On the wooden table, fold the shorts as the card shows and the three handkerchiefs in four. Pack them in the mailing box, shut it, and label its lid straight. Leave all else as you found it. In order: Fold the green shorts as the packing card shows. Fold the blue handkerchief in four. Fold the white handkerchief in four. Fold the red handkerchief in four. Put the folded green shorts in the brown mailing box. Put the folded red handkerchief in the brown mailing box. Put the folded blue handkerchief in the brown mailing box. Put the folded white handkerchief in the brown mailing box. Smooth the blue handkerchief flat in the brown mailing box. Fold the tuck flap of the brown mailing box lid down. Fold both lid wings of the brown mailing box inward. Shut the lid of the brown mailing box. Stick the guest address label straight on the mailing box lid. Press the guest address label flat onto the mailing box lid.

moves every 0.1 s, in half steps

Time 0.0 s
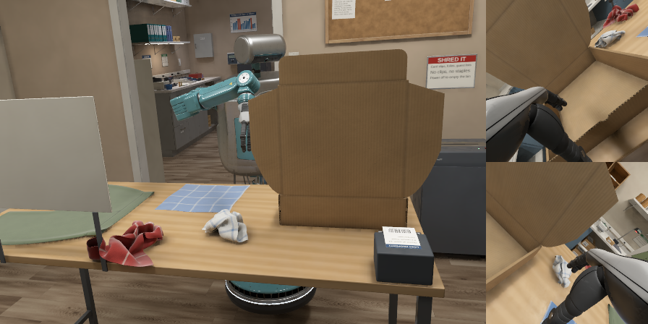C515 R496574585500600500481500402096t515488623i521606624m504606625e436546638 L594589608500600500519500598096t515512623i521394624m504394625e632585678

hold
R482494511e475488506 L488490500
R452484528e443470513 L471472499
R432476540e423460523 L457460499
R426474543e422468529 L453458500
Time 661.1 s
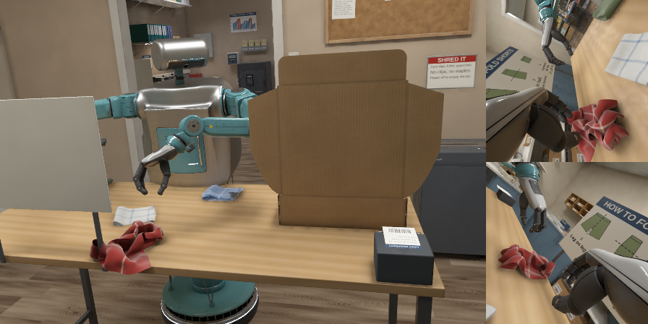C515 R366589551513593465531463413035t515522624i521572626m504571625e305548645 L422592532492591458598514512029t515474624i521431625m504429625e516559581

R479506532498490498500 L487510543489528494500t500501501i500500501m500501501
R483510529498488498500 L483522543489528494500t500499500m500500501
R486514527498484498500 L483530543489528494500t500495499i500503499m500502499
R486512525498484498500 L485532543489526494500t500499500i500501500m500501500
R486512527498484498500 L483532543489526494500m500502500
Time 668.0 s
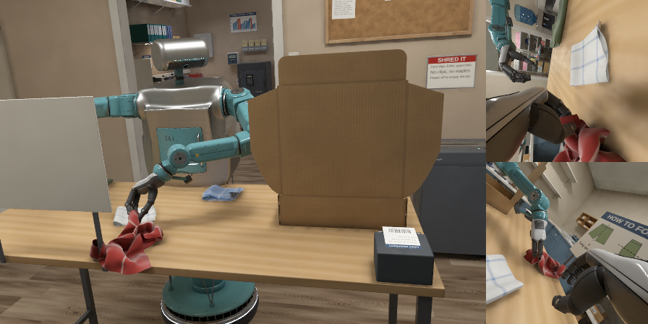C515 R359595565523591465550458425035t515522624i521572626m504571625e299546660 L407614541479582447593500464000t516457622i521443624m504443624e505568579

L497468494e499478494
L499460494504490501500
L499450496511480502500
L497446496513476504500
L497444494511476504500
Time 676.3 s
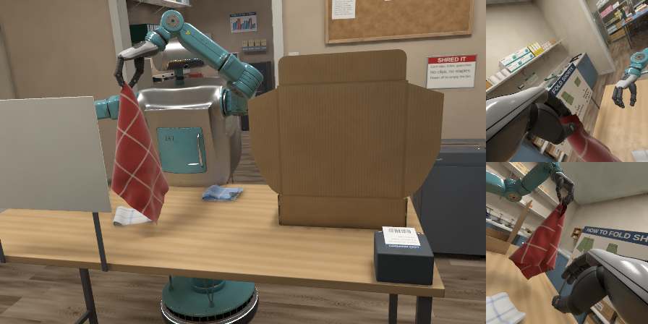C515 R352578572558578476542446427035t515522624i521572626m504571625e297551670 L409517554477597497580521556000t516457622i521443624m504443624e495522579

R511504490516504485500i500499500 L496500503498524498500
R509504492516504485500 L497498505497524496500
R509504494516502485500 L498500502497522496500
R509506492516502485500e504518487 L498500502498522498500
R511506492516504485500e504522489 L498500502498522498500
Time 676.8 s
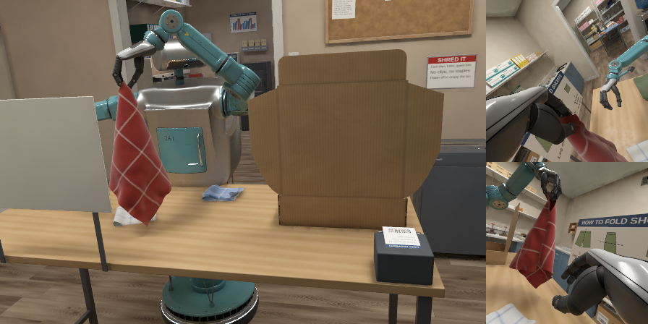C515 R355579571567573484533452419034t515522624i521571626m504571625e298554666 L408517555479598499590520539000t516457622i521443624m504443624e492523578

R511504492516504485500e504516489 L496500503497522496500
R509502492514504486500e504512489 L496500503497522496500
R509504494514502486500t500501500e504516489 L496500503500524498500
R511504494516502485500e505518491 L498500502500524498500
R511506492516504485500 L498500502497522496500
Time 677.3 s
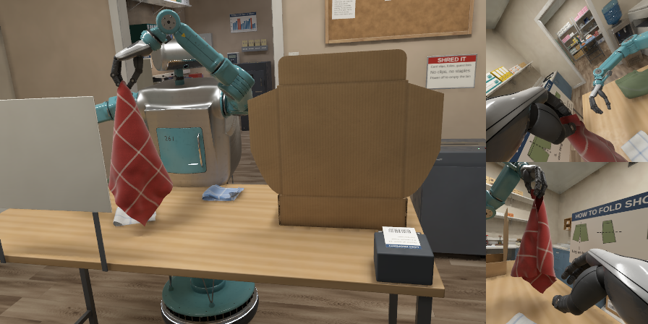C515 R358580569577564493524461411033t515523624i521571625m504571625e299559663 L408517555482598502597518516000t516457622i521443624m504443624e488523578

R509504492516504485500 L497500505497522496500
R509504494516502485500e506516489 L497500505498522498500
R509504492516502485500i500499500e506518489 L498500502498522498500
R511506492516504485500m500499500e507518491 L498500502497522496500
R511504494516504485500e507518491 L496500503497522496500
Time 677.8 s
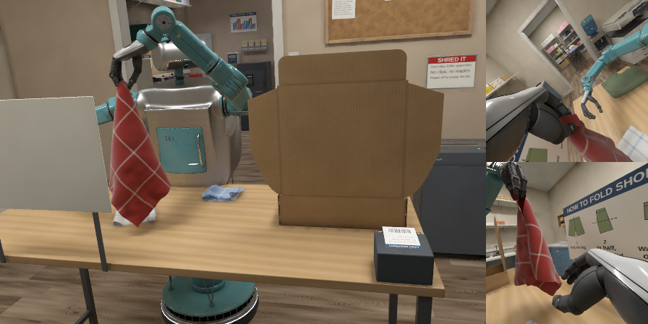C515 R362581568585553499517472406033t515523624i521570625m504571625e301563660 L407517556485599504599515496000t516457622i521443624m504443624e482522579

R511504494516504485500 L496498503497522496500
R511506492516502485500i500501500 L496500503498522498500
R509506492516502485500 L497500505498524498500
R509506494516504485500e507518493 L496500503497524496500
R511504494516504485500 L496498503497522496500
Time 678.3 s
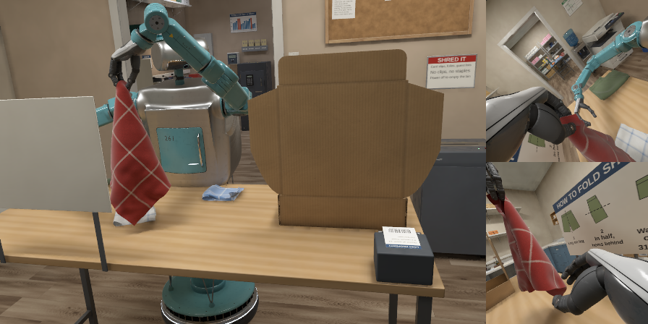C515 R364582566591542504512483402033t515523624i521571626m504570625e302566658 L407517557488599504596513476000t516457622i521443624m504443624e475519581

R511504494515504483500 L497500505497522496500
R511504492515502483500i500499500e509520492 L499500504497522496500
R511506494516502485500e509520492 L498500502497522496500
R511506494516504485500 L496500503497522496500
R509504494514504488500 L497500505498522498500
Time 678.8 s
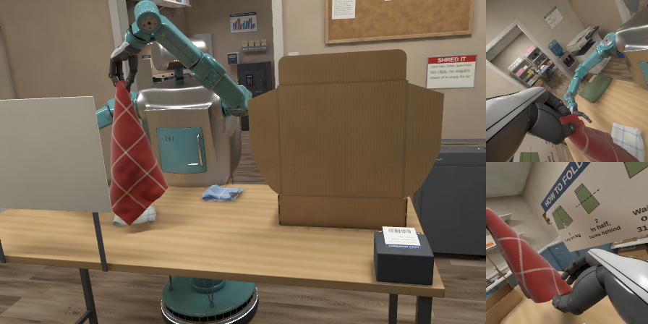C515 R368582564596526506507498400032t515523624i521570625m504570625e304571656 L406517558492600505589509455000t516457622i521443624m504443624e465513586

R506504497509502492500
L500500500500504498500
hold
hold
R500500500
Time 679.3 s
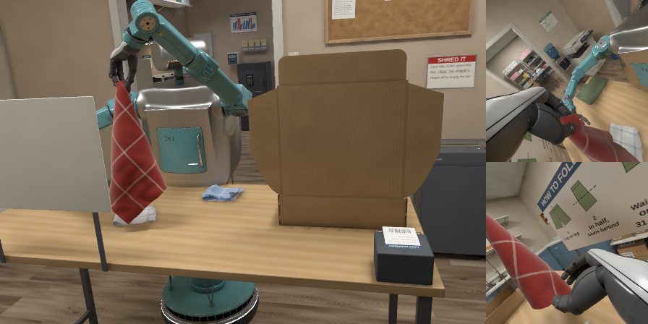C515 R368583564597524506506500400032t515523624i521570625m504570625e305571656 L406517558493600505587509451000t516457622i521443624m504443624e460509591

hold
hold
hold
hold
hold
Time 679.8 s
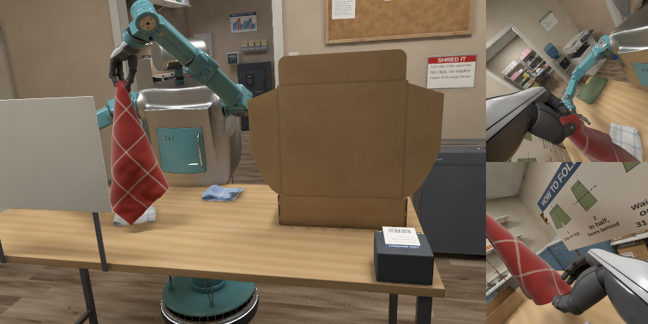C515 R368583564597524506506500400032t515523624i521570625m504570625e305571656 L406517558493600505587509451000t516457622i521443624m504443624e460509591

hold
hold
hold
hold
hold
